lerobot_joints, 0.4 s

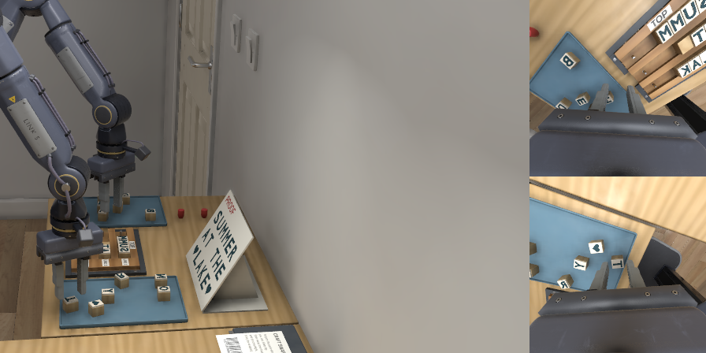R joints -35 44 -35 115 7 30 60, 410 -150 49, 0 0 -100, -85 -53 0, 33. L joints 5 34 2 109 -34 40 -13, 438 232 64, 0 0 -100, -59 -81 0, 33. Torso joints 497. Base. Camera 644 -1494 796, 8 93 -35, 100 -6 8
{"right_j1.pos": -35.3, "right_j2.pos": 44.1, "right_j3.pos": -34.6, "right_j4.pos": 114.6, "right_j5.pos": 6.8, "right_j6.pos": 30.0, "right_j7.pos": 60.3, "right_grip.pos": 30, "left_j1.pos": 5.1, "left_j2.pos": 34.2, "left_j3.pos": 2.2, "left_j4.pos": 109.1, "left_j5.pos": -33.7, "left_j6.pos": 40.4, "left_j7.pos": -12.7, "left_grip.pos": 30, "t1.pos": 497.3, "forward.pos": 0.0, "left.pos": 0.0, "turn_left.pos": 0.0}

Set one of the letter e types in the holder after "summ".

{"right_j1.pos": -35.3, "right_j2.pos": 44.2, "right_j3.pos": -34.6, "right_j4.pos": 114.6, "right_j5.pos": 6.8, "right_j6.pos": 30.0, "right_j7.pos": 60.3, "right_grip.pos": 30, "left_j1.pos": 11.0, "left_j2.pos": 30.7, "left_j3.pos": -7.2, "left_j4.pos": 111.7, "left_j5.pos": -28.1, "left_j6.pos": 35.2, "left_j7.pos": 2.6, "left_grip.pos": 30, "t1.pos": 497.4, "forward.pos": 0.1, "left.pos": 0.0, "turn_left.pos": 0.0}
